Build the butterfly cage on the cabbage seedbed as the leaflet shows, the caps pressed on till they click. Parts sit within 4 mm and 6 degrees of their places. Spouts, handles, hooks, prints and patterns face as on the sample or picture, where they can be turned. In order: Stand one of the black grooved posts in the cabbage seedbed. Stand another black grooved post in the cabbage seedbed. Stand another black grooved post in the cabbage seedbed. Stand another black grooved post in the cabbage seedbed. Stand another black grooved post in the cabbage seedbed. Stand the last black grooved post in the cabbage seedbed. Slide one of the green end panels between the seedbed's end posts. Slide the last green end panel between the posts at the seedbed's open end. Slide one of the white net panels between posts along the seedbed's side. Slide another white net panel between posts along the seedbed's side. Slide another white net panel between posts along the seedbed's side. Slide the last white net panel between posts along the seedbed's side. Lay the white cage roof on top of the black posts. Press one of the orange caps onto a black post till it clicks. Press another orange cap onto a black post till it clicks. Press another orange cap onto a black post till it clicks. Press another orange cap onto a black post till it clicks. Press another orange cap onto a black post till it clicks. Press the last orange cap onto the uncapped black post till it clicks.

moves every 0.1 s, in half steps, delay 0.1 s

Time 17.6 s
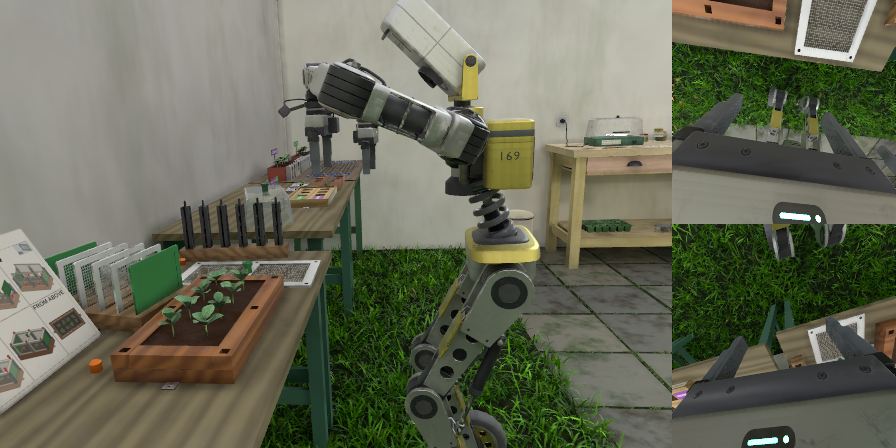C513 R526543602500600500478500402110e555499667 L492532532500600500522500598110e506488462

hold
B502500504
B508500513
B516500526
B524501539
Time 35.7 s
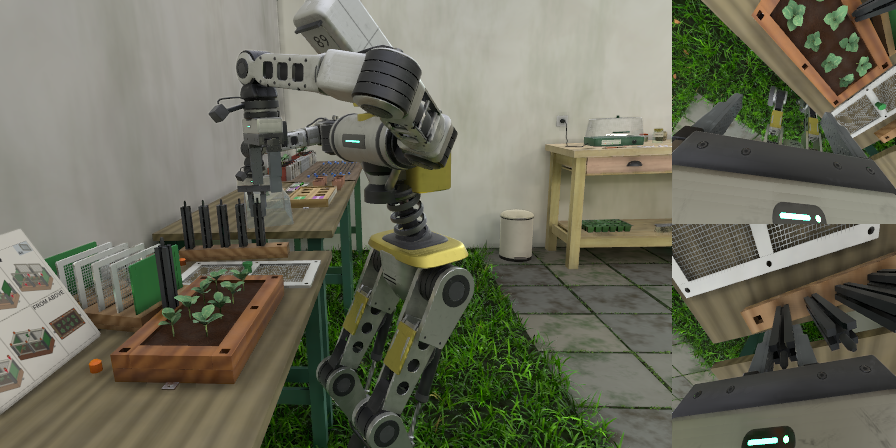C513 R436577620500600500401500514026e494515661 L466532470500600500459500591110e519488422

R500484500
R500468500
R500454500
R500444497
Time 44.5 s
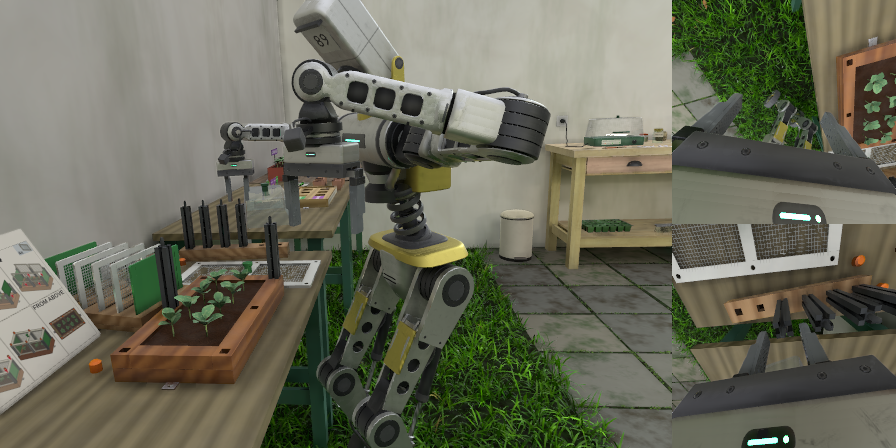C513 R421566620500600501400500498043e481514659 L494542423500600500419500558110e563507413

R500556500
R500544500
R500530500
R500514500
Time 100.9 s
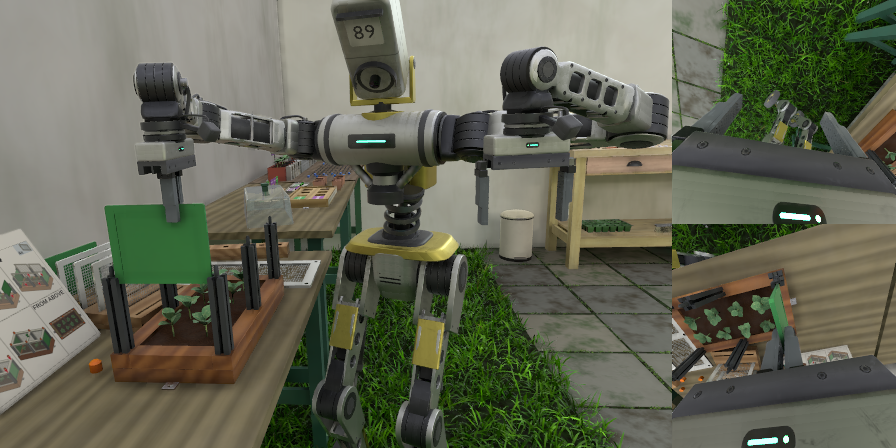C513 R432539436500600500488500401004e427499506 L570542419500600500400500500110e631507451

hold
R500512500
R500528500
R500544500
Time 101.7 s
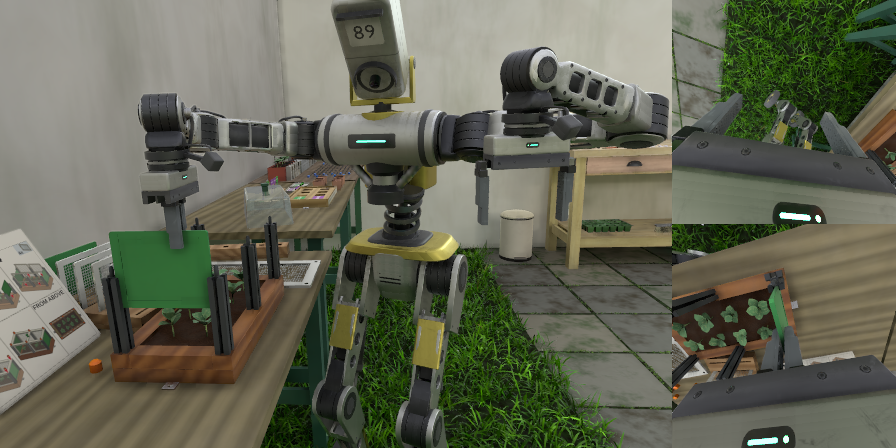C513 R432551436500600500488500401004e425505507 L570542419500600500400500500110e631507451

R500558500
R500556500
R500554500499500499500
R500546500
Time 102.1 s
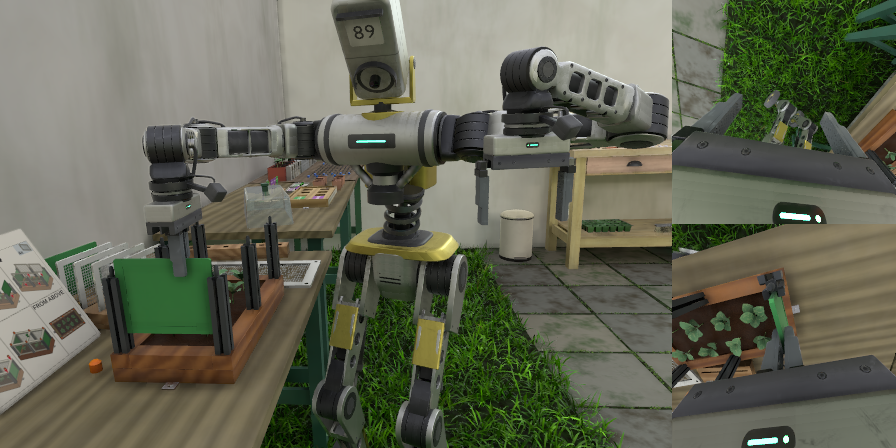C513 R432564436500600500488500401004e424511508 L570542419500600500400500500110e631507451

R500538500
R500528500
R500524500
R500514500
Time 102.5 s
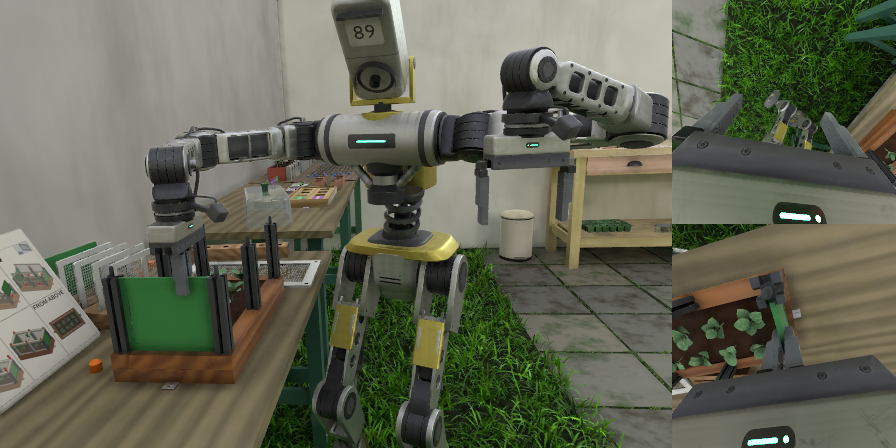C513 R432571436500600499488500401004e423515508 L570542419500600500400500500110e631507451

hold
hold
R499508501
R499504501503500500522
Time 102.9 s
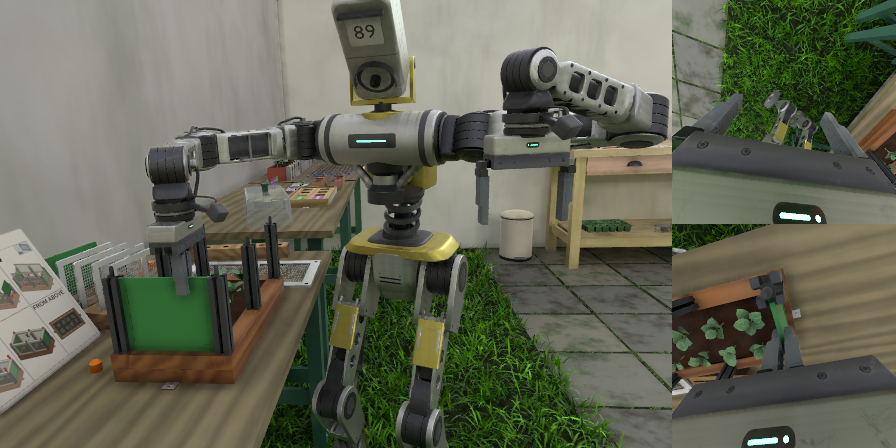C513 R432571436500600499488499401004e423515508 L570542419500600500400500500110e631507451

R499502501
hold
hold
hold
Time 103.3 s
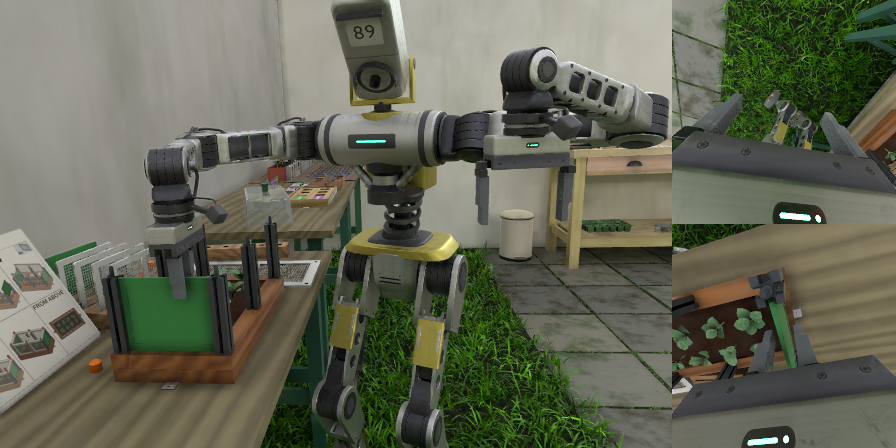C513 R432571436500600500488500401026e424515508 L570542419500600500400500499110e631507451

R501498499
hold
hold
hold
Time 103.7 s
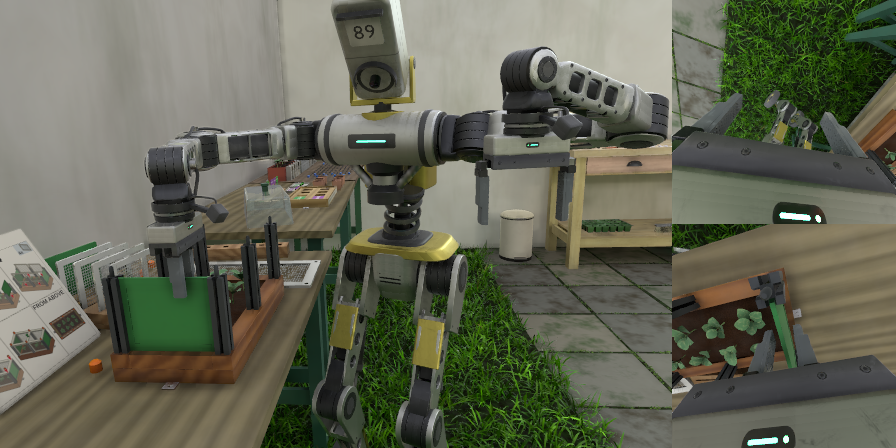C513 R432571436500600500488500401026e424515508 L570542419500600500400500500110e631507451

R500486500
R499470501
R499454501500502500500
R494448505500508500500
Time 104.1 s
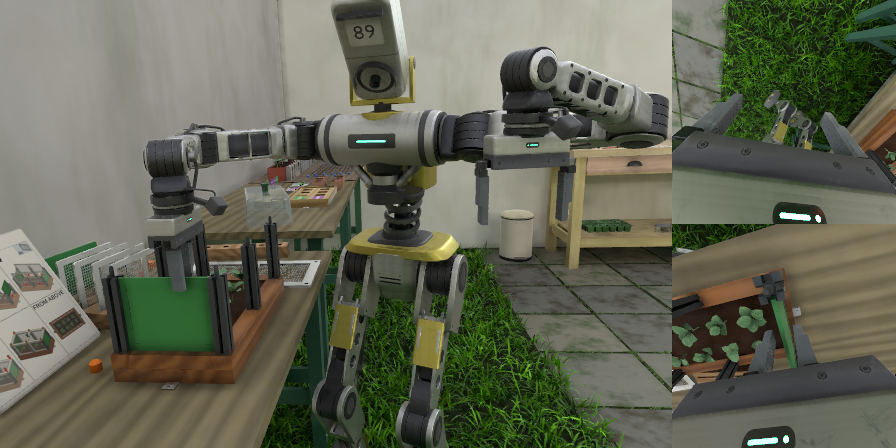C513 R432567436500600500488500401026e424513508 L570542419500600500400500500110e631507451

R481454518497526500500
R468468533494546500500
R458482543494558500500
R455490545494564500500e464490558
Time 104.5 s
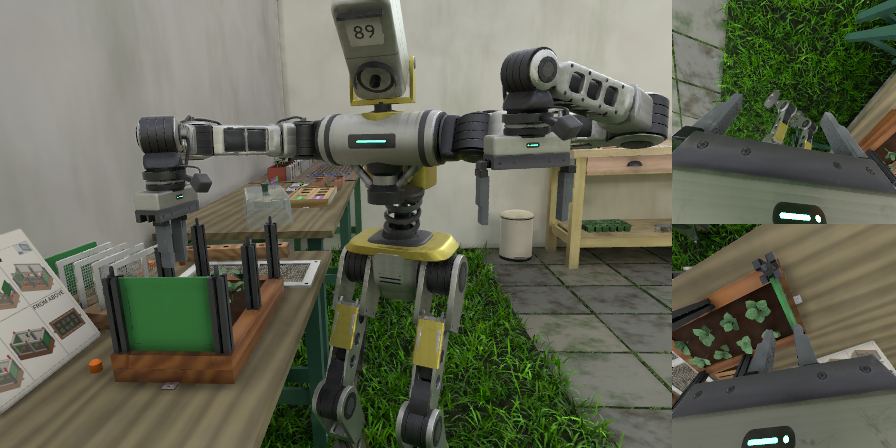C513 R427558441500600498465498406026e420509512 L570542419500600500400500500110e631507451

R453496547494566500500
R453498547494566497500
R453500547494566497500
R453502547494566497500
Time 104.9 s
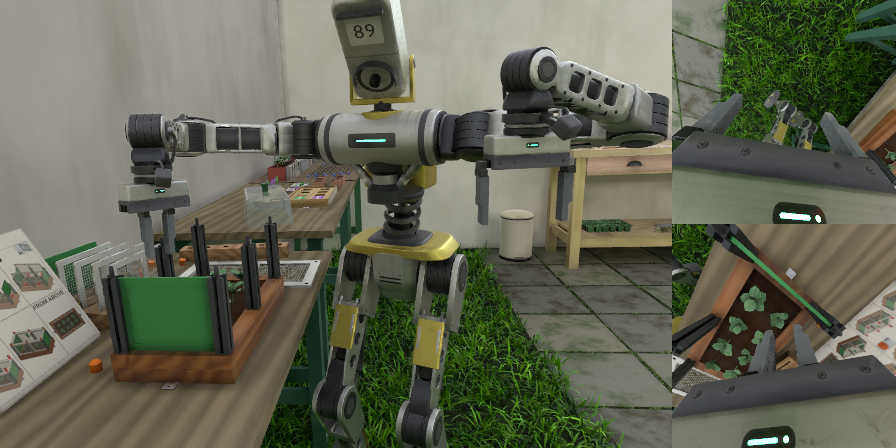C513 R417557451499600494425495434026e413508524 L570542419500600500400500500110e631507451

R453502547493566496500
R453502547493566496500
R453500547493566496500
R453500547493566496500
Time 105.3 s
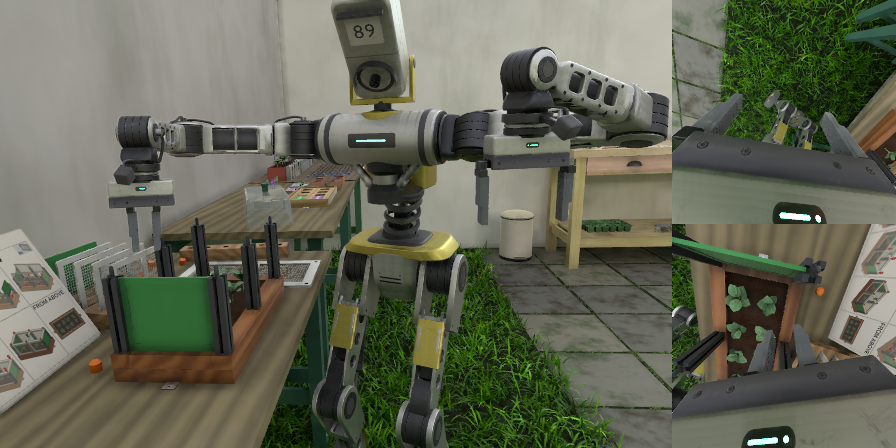C513 R407557461497599490403495477026e408509537 L570542419500600500400500500110e631507451

R453500547492566494500
R453502547493566493500
R453502547493566493500
R453500547492566491500
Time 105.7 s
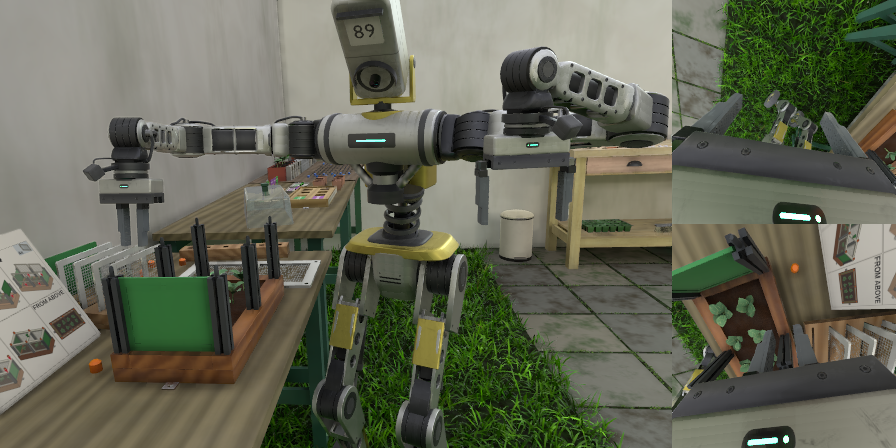C513 R397557471496599486403500525026e406511549 L570542419500600500400500500110e631507451

R453500547492564491500
R453502547492564491500
R453502547490564490500
R453500547490564490500
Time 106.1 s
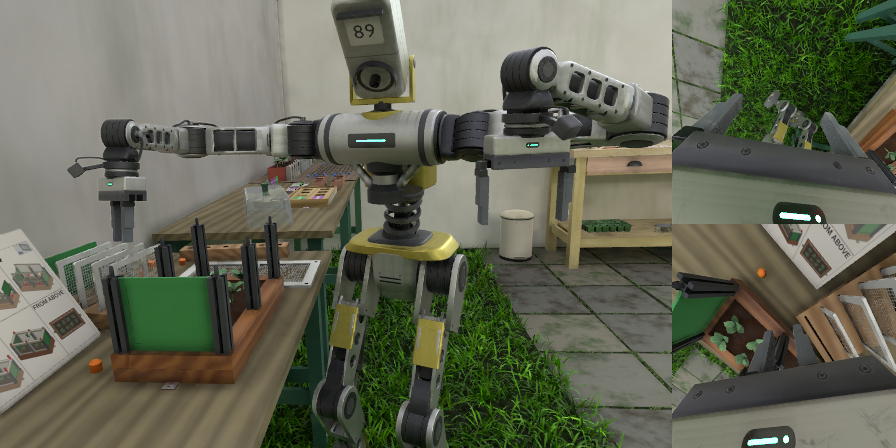C513 R387558481495598482426508567026e406512559 L570542419500600500400500500110e631507451

R453500547492566488500
R453500547492566488500
R453502547490564487500
R453502547490564487500
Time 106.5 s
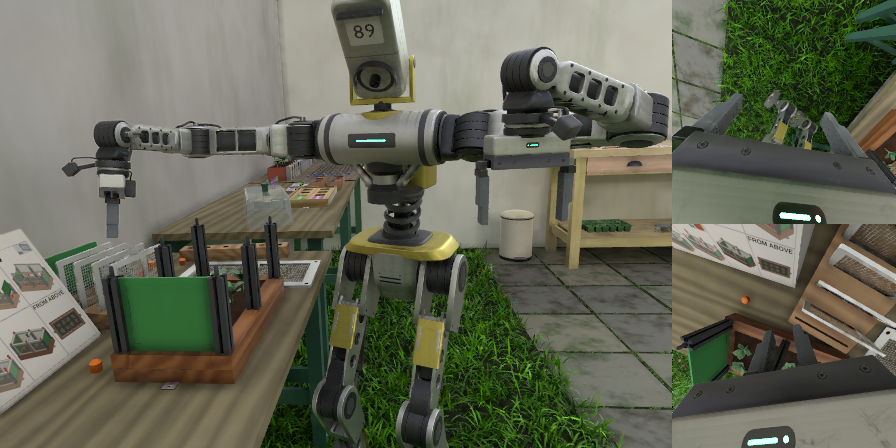C513 R378558489493597479461517591026e407513568 L570542419500600500400500500110e631507451

R453500547490564487500
R453500547489564486500
R453502547489562486500
R453502547489562486500
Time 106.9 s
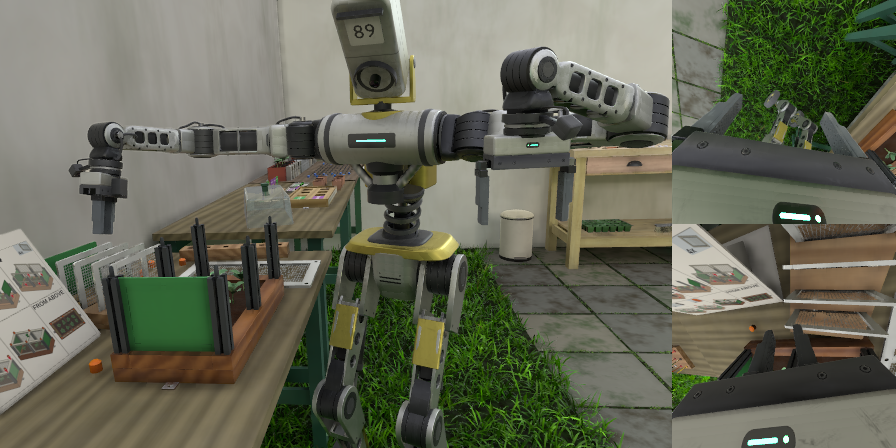C513 R367558501492596474515527595026e408514576 L570542419500600500400500500110e631507451

R453500547489564483500
R453500547489564483500
R453500547489562483500
R453500547489562483500
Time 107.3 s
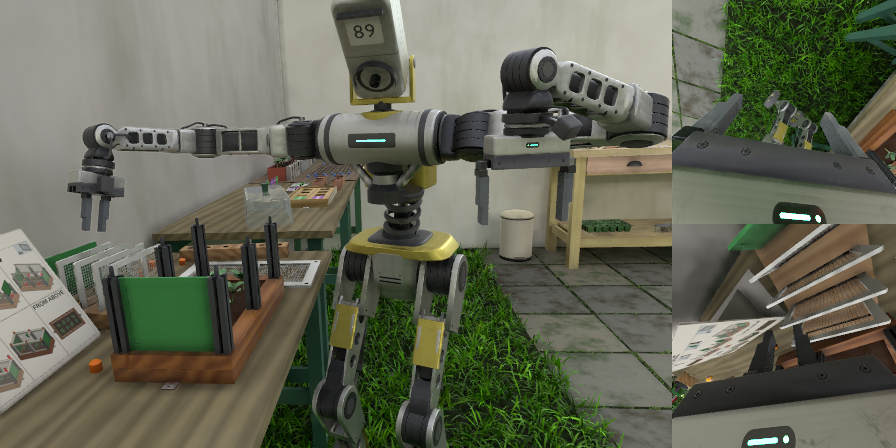C513 R357558511491595470559529575026e409514580 L570542419500600500400500500110e631507451

R453500547489562483500
R453502547488562481500
R453502547486562480500
R453502547488562478500
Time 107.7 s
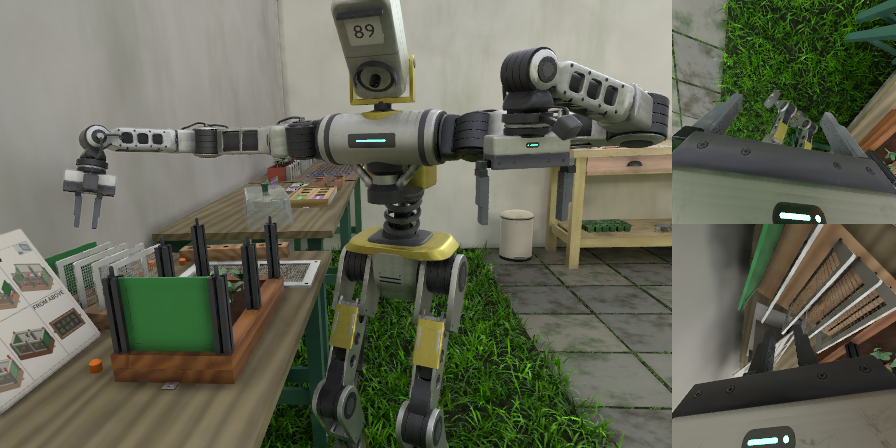C513 R347558521490594467590523538026e410514582 L570542419500600500400500500110e631507451

R453504547489560480500
R455508545489558480500
R458514543489556480500
R464516537489548483500e495496480 Le499500501
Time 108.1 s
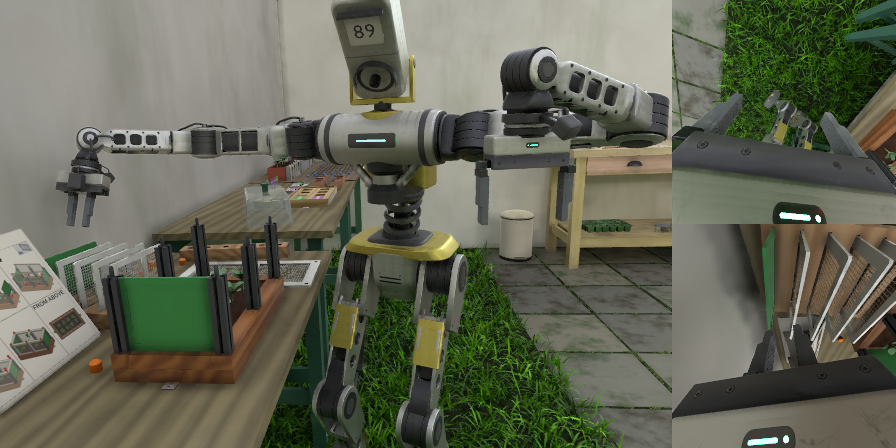C513 R337559531489592463599510493026e409514580 L570542419500600500400500500110e631507451

R475518526492534488500
R484518515496520493500
R494516505
R497508503500502500500
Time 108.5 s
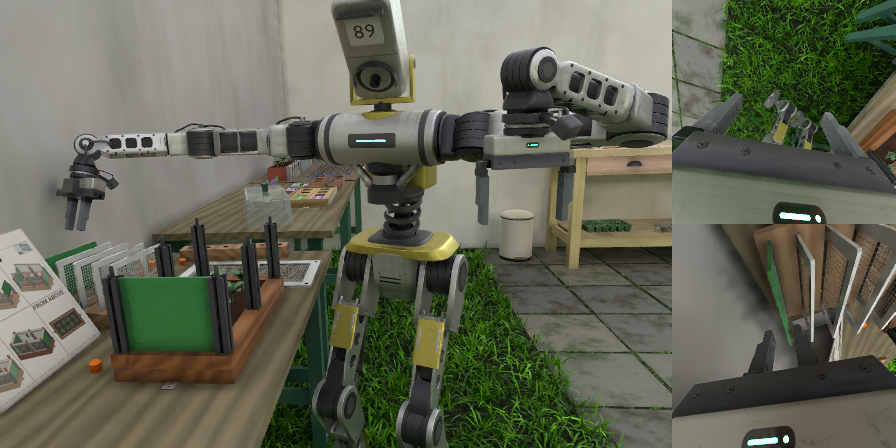C513 R332563535488592461596500471026e408514576 L570542419500600500400500499110e631507451

hold
hold
hold
hold
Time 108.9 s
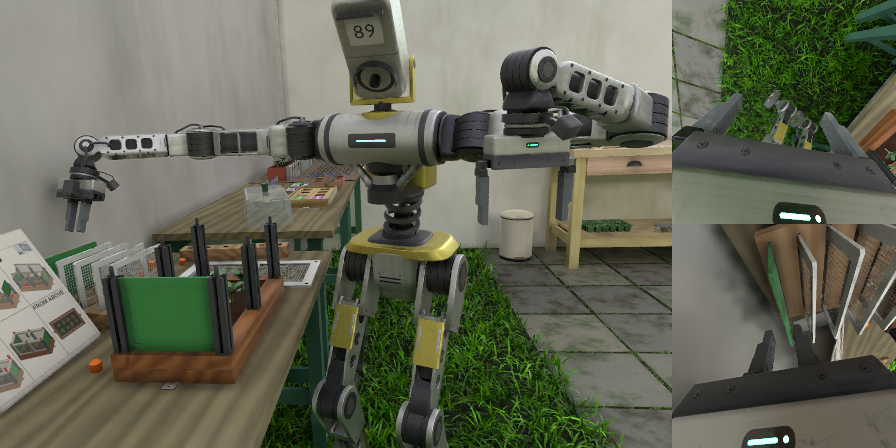C513 R332564535488591461596500471026e408514576 L570542419500600500400500500110e631507451

hold
hold
R500510500
R501522501
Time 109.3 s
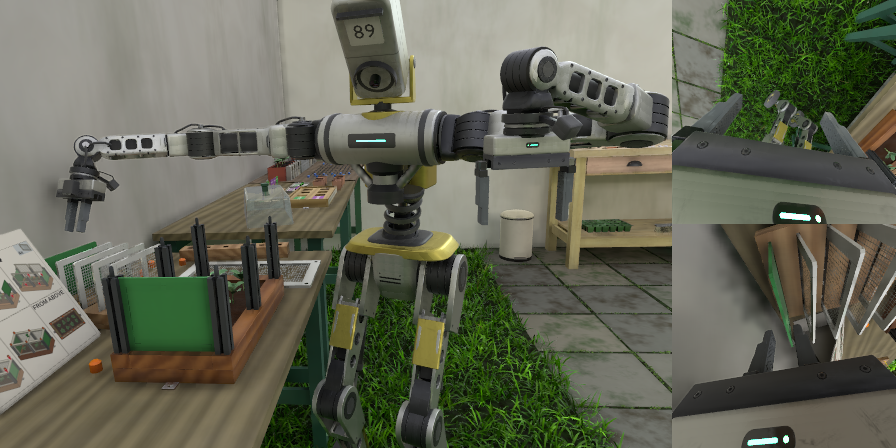C513 R332564535488591461596501471026e408514576 L570542419500600500400500500110e631507451

R501538501499500499500
R501548501
R500554500
R500554500
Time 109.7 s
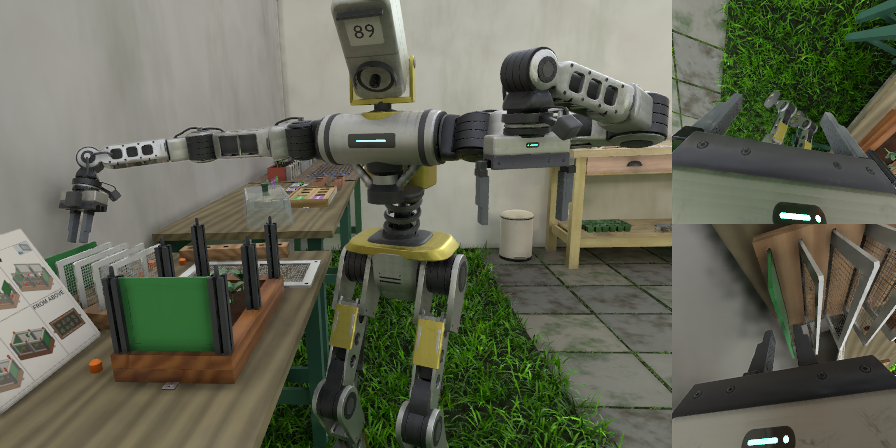C513 R332572536488591461596500471026e408516576 L570542419500600500400500500110e631507451

R500542500
R500528500
R500514500
hold
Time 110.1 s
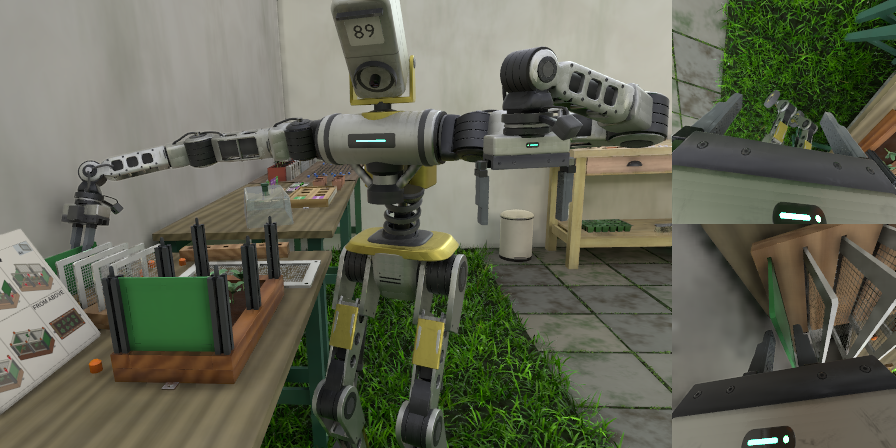C513 R332580536488591461596500471026e408519574 L570542419500600500400500500110e631507451

hold
R500500500501500499474
hold
hold
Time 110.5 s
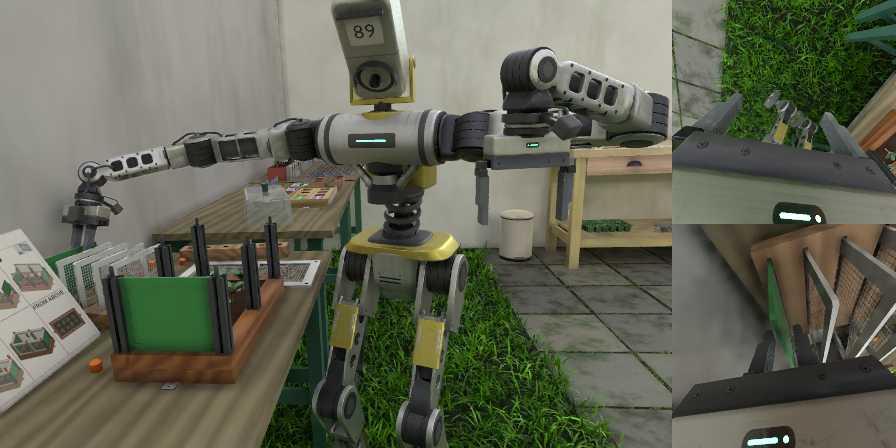C513 R332581536489591461596499471012e408519574 L570542419500600500400500500110e631507451

hold
hold
hold
R500486500
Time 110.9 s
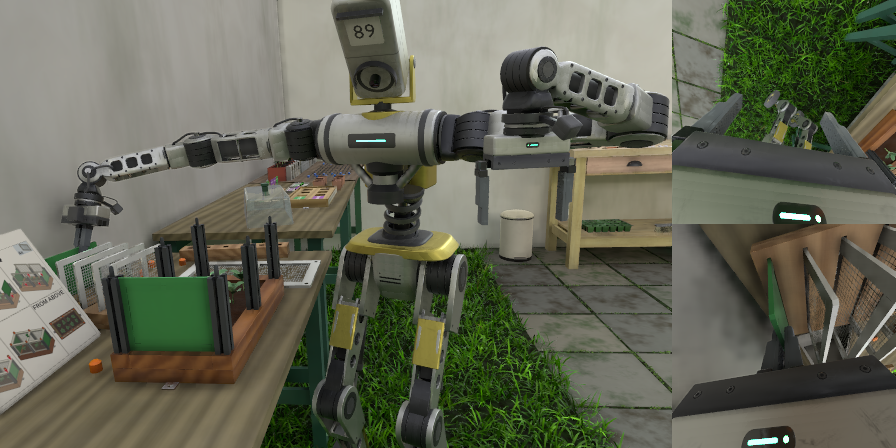C513 R332581536489591461596499471004e408519574 L570542419500600500400500500110e631507451

R500470500
R500454500
R500446500
R500438500
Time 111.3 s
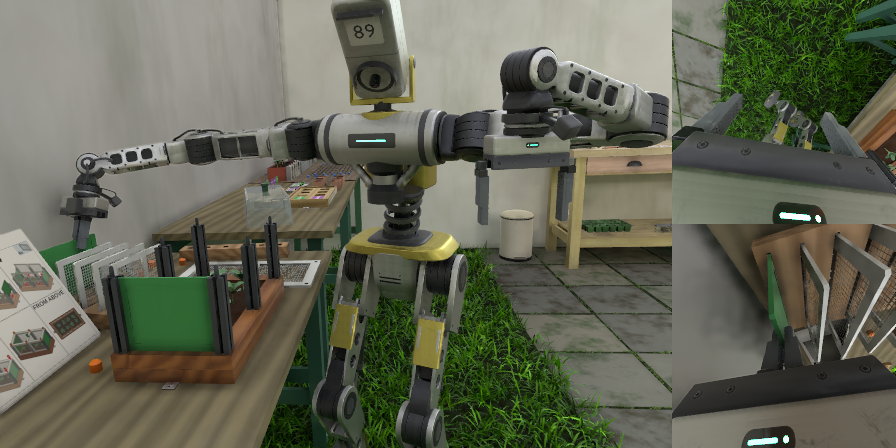C513 R332574536489592461596499471004e408518575 L570542419500600500400500499110e631507451

R501428499
R507408499499496501500
R517390498499492501500
R531384498500484500500
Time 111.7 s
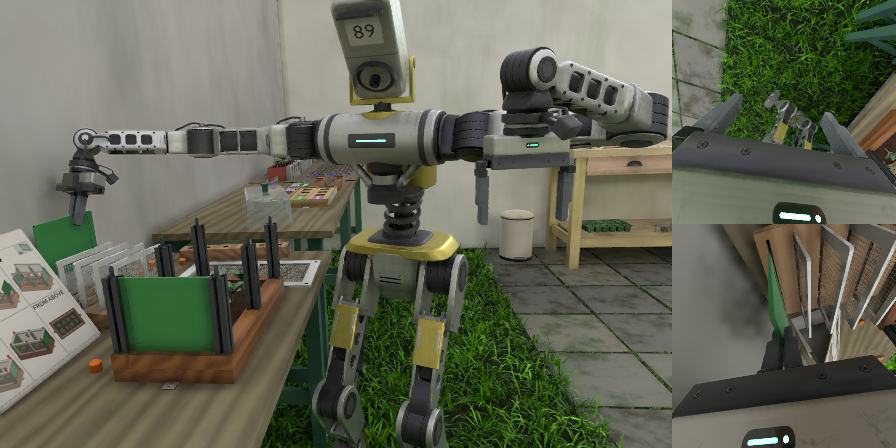C513 R333556536489591461596500473004e408514576 L570542419500600500400500500110e631507451

R548386496500474500500
R575404492500460500500
R599424492500450500500
R615452493501442499500
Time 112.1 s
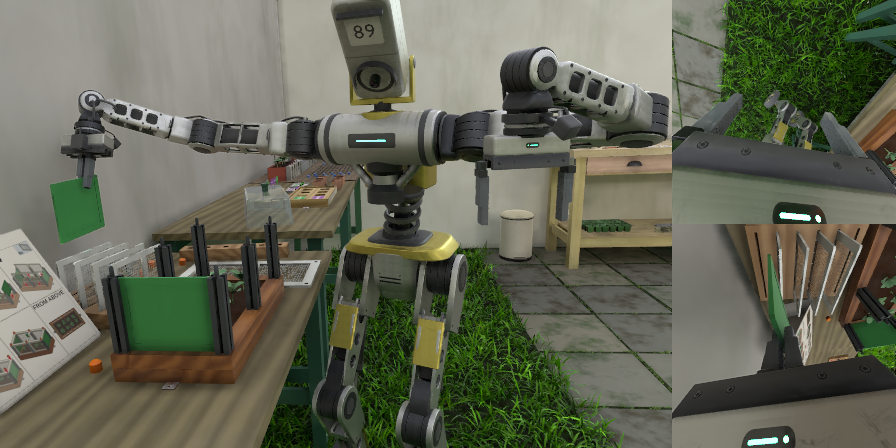C513 R346534535498591460600500495004e410510580 L570542419500600500400500500110e631507451

R622476492500436497500
R626490491500434497500
R626492491499434499500
R628492492499434499500
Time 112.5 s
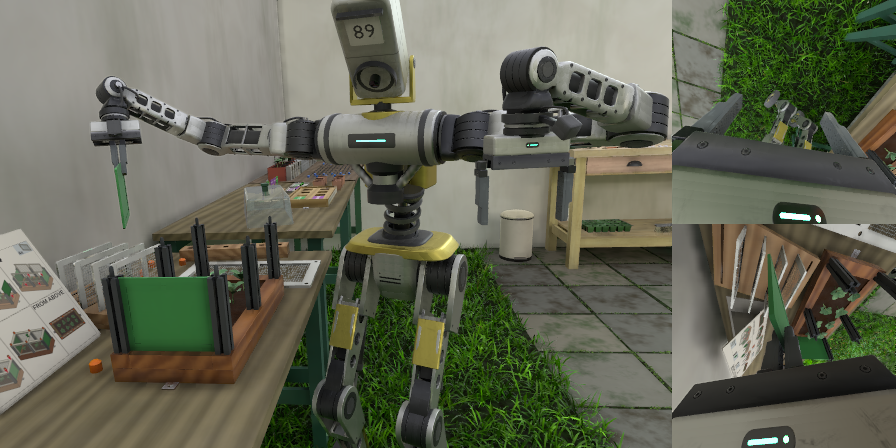C513 R371528533515592463592501539004e414512590 L570542419500600500400500500110e631507451

R623492494500434497500
R608494495500442497500
R589494496500452497500
R581496495500456497500e507490510 Le499500501
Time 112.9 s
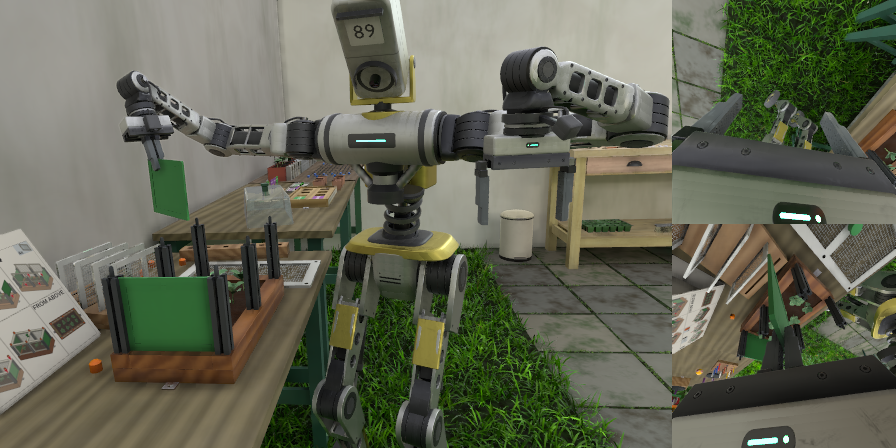C513 R395527533529592473567500574004e417513596 L570542419500600500400500500110e631507451

R592496496500452497500e508482512 Le499500501
R609496496500444497500e508484509
R609500496499442499500e504490502
R598508499499446499500
